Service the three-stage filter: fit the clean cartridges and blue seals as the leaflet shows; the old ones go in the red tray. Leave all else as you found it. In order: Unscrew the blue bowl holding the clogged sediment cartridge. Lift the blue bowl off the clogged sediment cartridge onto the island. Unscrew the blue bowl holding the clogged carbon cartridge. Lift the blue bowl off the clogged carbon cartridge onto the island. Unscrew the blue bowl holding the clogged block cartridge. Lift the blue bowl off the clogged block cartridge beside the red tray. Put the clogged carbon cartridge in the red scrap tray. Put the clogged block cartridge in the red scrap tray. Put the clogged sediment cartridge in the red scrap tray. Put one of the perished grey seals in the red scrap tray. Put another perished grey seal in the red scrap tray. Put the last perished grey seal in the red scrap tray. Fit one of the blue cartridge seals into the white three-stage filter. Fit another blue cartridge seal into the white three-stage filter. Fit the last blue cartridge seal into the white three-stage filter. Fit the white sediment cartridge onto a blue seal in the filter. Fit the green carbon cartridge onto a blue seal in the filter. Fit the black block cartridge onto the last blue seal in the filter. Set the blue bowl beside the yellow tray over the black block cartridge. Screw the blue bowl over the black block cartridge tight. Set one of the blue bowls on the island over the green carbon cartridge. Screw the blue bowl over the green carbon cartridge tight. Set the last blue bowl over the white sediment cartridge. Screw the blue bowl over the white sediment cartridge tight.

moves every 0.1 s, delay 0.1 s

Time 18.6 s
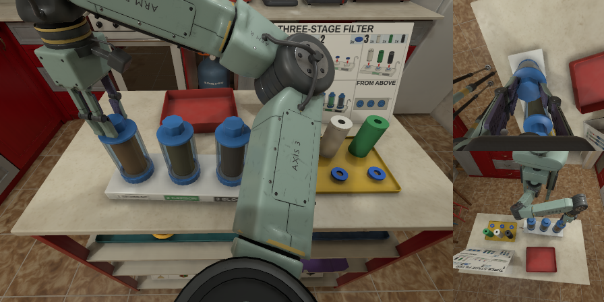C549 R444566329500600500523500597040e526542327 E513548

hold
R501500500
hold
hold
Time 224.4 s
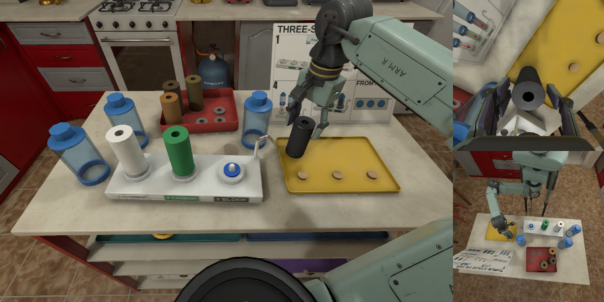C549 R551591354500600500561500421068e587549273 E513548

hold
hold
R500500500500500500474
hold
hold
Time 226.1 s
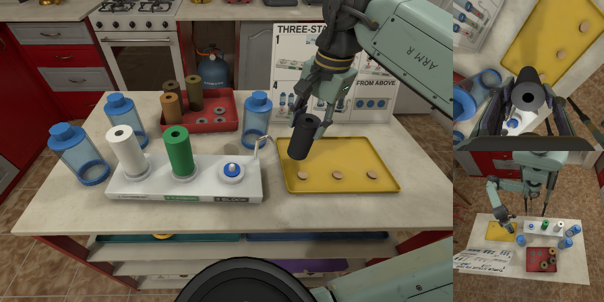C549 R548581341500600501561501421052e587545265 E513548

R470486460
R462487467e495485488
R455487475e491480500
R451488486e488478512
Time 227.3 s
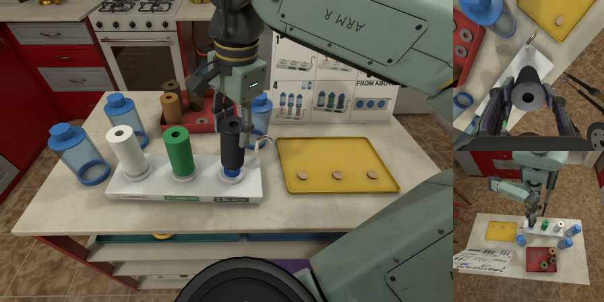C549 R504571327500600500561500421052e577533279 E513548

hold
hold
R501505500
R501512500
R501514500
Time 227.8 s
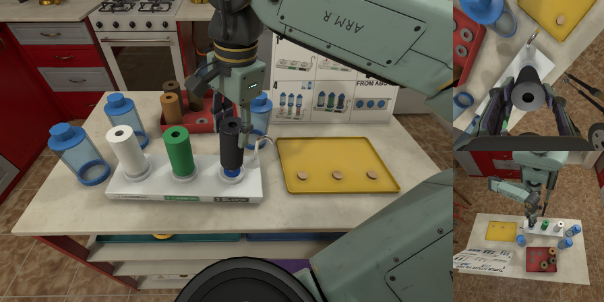C549 R504572327500600500561500421052e577534280 E513548

R501512500
R500510500
R500509500
R500505500
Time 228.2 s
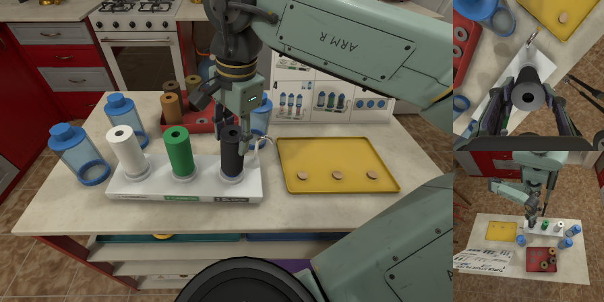C549 R504578327500600500561500421052e578536280 E513548

hold
hold
R500500500500500500516
hold
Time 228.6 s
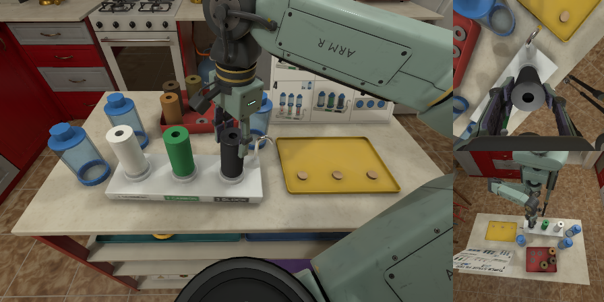C549 R504579327500600500561500421052e578537280 E513548

hold
hold
hold
hold
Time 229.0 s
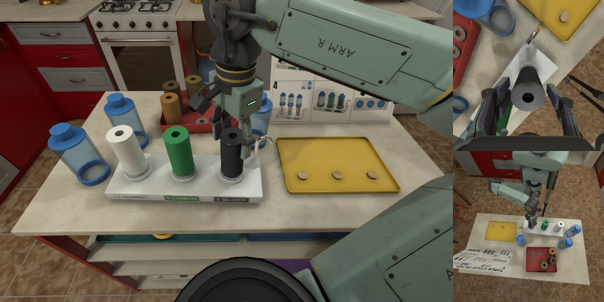C549 R504579327500600500561500421068e578537280 E513548

R500494500
R500484500
R501475502
R502472504500498500500
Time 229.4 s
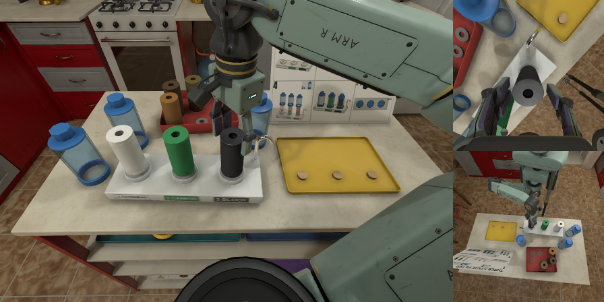C549 R504575327500600500561500421068e578535280 E513548

R506474513500493500500
R511481525500488500500
R515487534500484500500
R518492538500481500500e494509521
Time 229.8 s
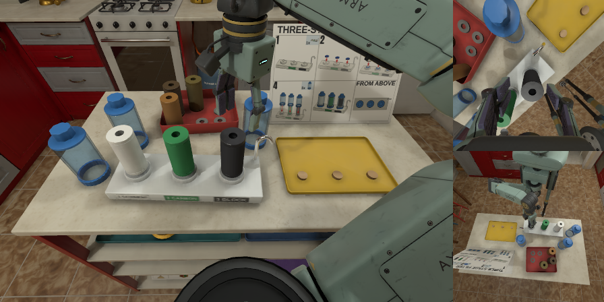C549 R506565333500600500568500427068e576534283 E513548

R519495539500481500500e493509521
R519497540500481499500e492510522
R518499540501481499500e491509521
R517501539501481499500e490500515
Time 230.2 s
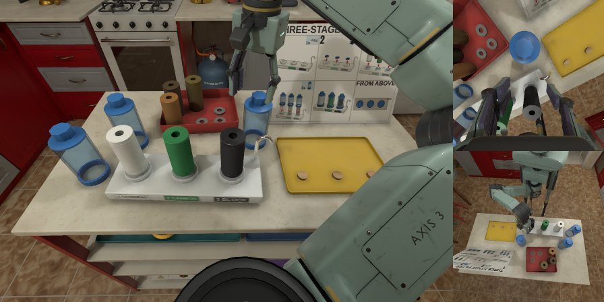C549 R514562350499600499586500448068e573539292 E513548

R516504535501483499500e491496509
R513508527501487499500e494500508
R508511517501492500500
R503512508501496500500
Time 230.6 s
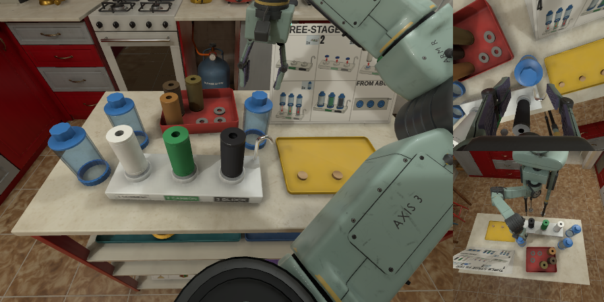C549 R521564365500600499596500472068e569539298 E513548

R501509502
hold
hold
hold
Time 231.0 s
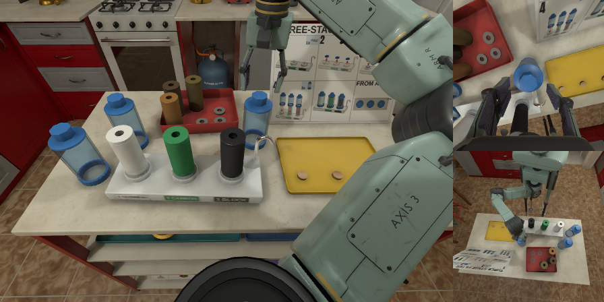C549 R521567366500600500596500474068e570541298 E513548

R500506501500500500488
R500513501
R500516501
R500514500
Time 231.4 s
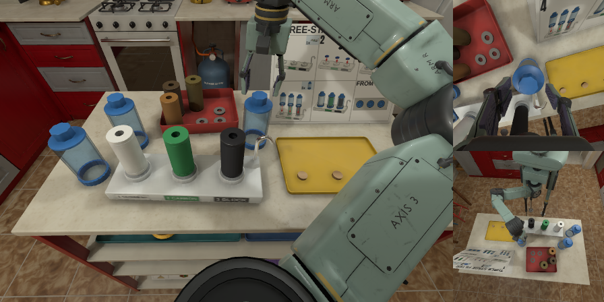C549 R521571366500600500596500474061e570543298 E513548

R500512499
R500510499
R500506500
hold
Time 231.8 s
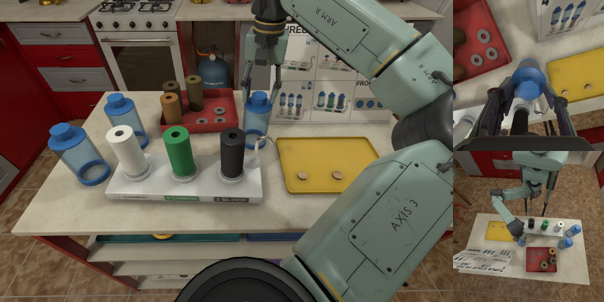C549 R521576366500600500596500474056e572545298 E513548

hold
R500500500500500500474
hold
hold
hold
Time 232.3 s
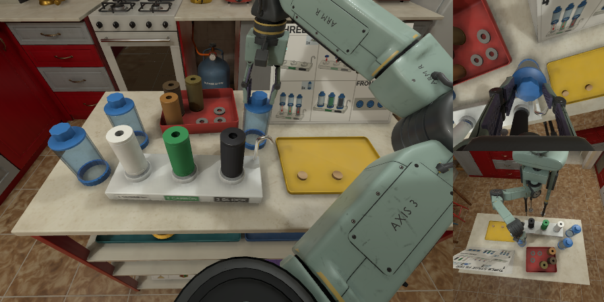C549 R521576366500600500596500474049e572546298 E513548

hold
hold
hold
hold
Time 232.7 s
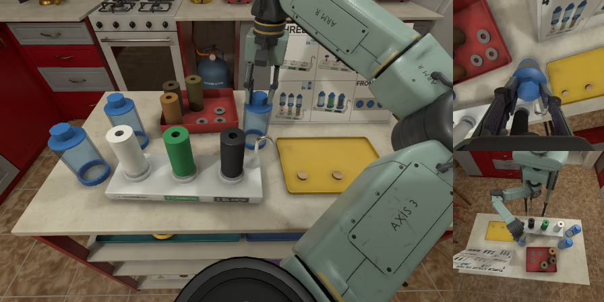C549 R521576366500600500596500474041e572546298 E513548

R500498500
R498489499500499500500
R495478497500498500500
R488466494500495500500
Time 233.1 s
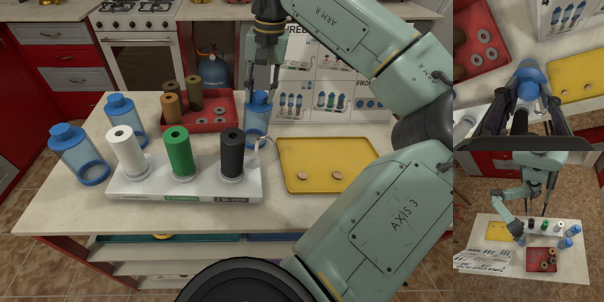C549 R521575366500600500596500474040e571545298 E513548

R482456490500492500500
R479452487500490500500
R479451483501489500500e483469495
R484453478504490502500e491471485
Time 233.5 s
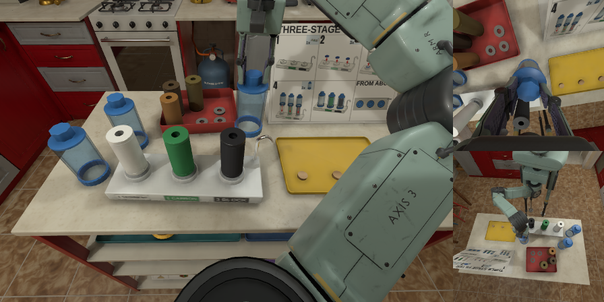C549 R516560363500600500598500482040e566537300 E513548

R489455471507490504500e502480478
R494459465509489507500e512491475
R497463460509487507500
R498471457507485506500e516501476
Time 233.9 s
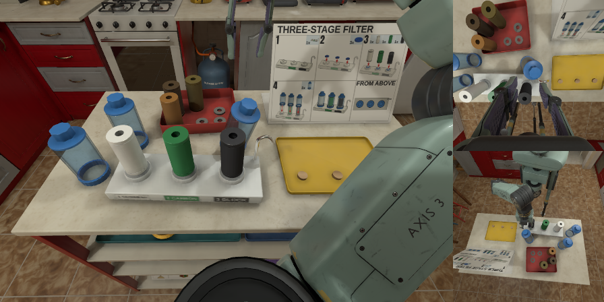C549 R509538350494599509600506501040e566527291 E513548

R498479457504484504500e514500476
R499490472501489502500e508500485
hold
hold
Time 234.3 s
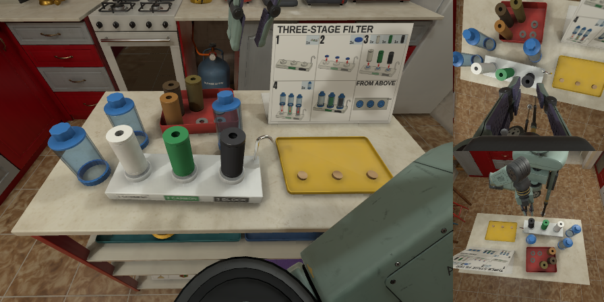C549 R508528334485598515597511521030e571527282 E513548

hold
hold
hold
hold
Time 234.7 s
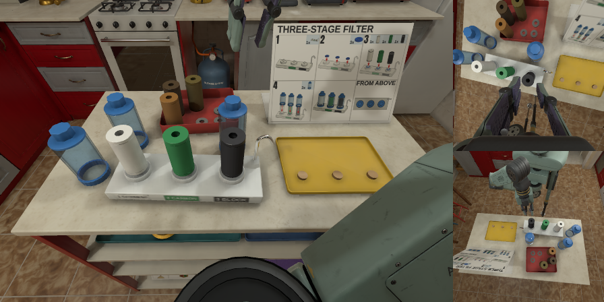C549 R509528334485598514597512522030e571527282 E513548

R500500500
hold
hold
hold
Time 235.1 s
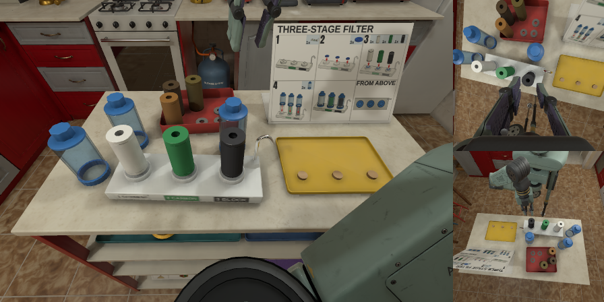C549 R509528334485598514597512522030e571527282 E513548

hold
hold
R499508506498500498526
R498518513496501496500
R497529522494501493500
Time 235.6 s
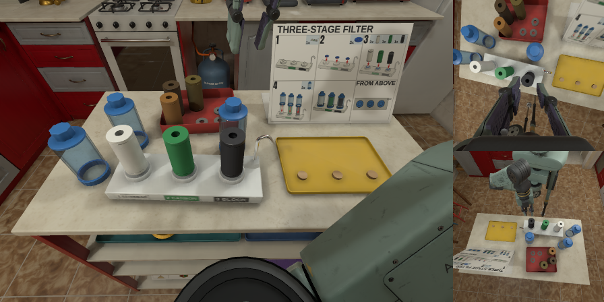C549 R508529335486598513597511521031e571527283 E513548

R496536528492501492500
R495541531492502492500
R495543532494502494500e489507523
R495544531497502497500e494511519
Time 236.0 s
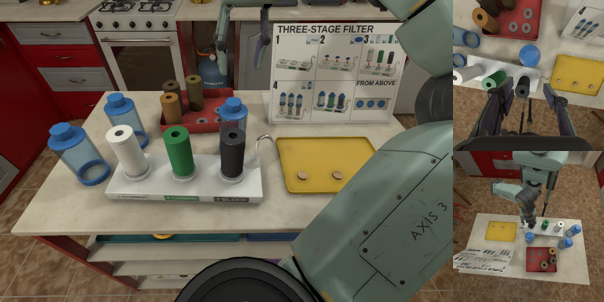C549 R506546347498600501598502518056e566529292 E513548

R496542528500502499500
R497535520
R498527513
R499519506
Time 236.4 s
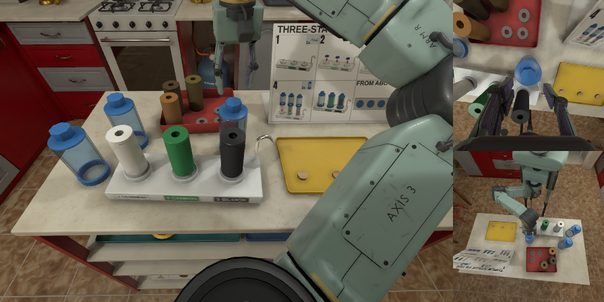C549 R504563357500600499599500516056e564535299 E513548

R500513502
R500506500
hold
hold
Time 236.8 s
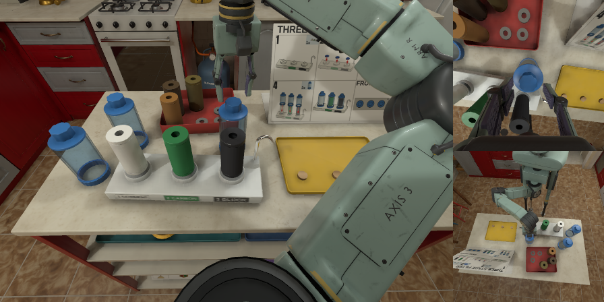C549 R504567359500600500599500516056e566538300 E513548

R500506500
R499513501
R499516501
R500514500
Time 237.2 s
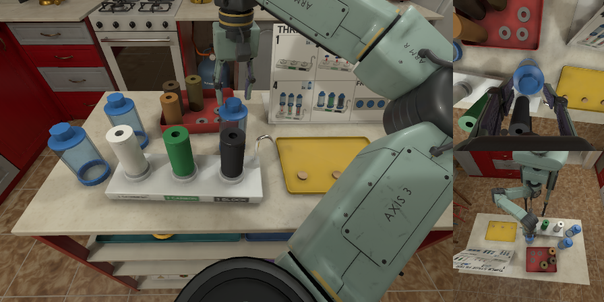C549 R504571359500600500599500516056e566539301 E513548

R500512499
R500510499
R500506500
hold
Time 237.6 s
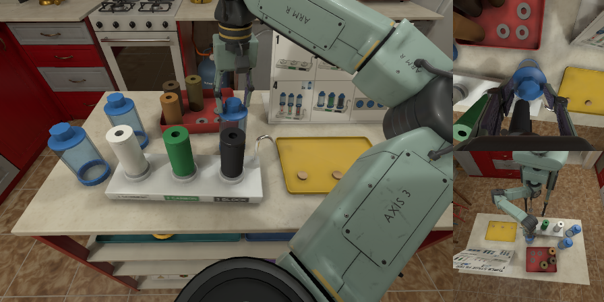C549 R504575359500600500599500516056e568541301 E513548

hold
hold
R500500500500500500474
hold
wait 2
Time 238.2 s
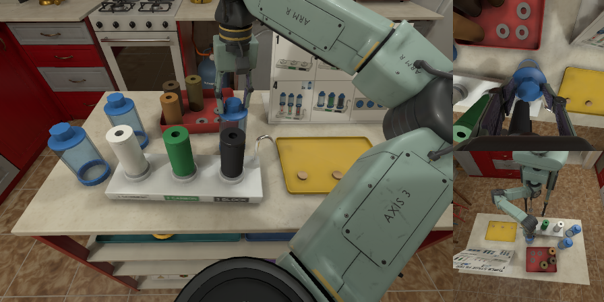C549 R504576359500600500599500516053e568542301 E513548

hold
hold
hold
hold
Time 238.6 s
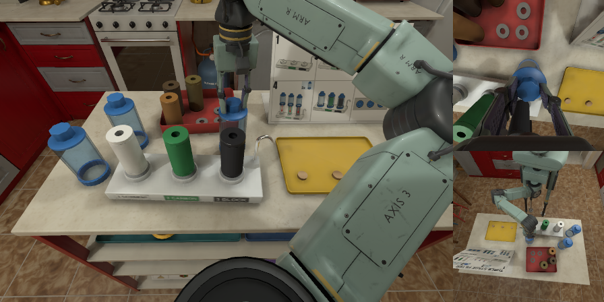C549 R504576359500600500599500516041e568542301 E513548

R500495500
R500485499500499500500
R500472496
R500461493500498500500
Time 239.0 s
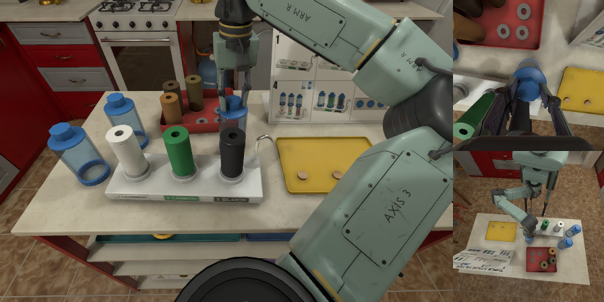C549 R504574359500600500599500516040e567541300 E513548

R499453491500497500500e489477495
R499451490500496500500e487475494
R502450487502496501500
R506453482505496503500
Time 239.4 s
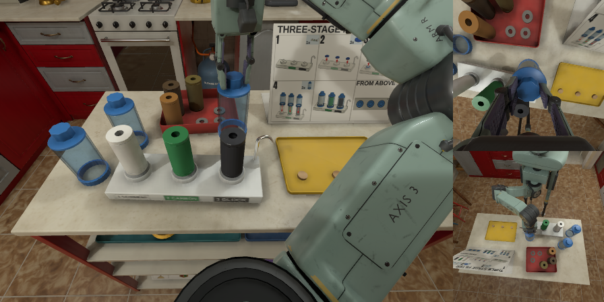C549 R504554355500600500598500521040e563532298 E513548

R510456477507495506500
R513458472509495508500e517496472
R512463468508493508500e518496469
R508470463506489505500e514493468
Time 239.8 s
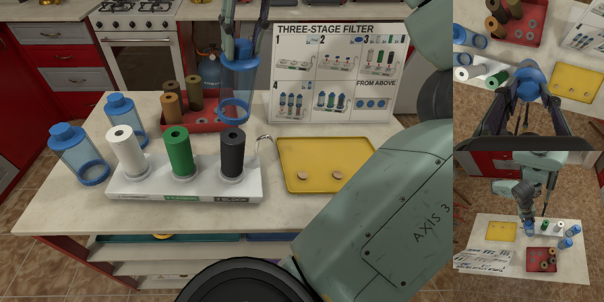C549 R508535346491599510596506528040e567528290 E513548

R504482461503486502500e511495471
R502495461501485500500e512501476
R501504467500487499500e512505483
R501507476500490499500e510507489
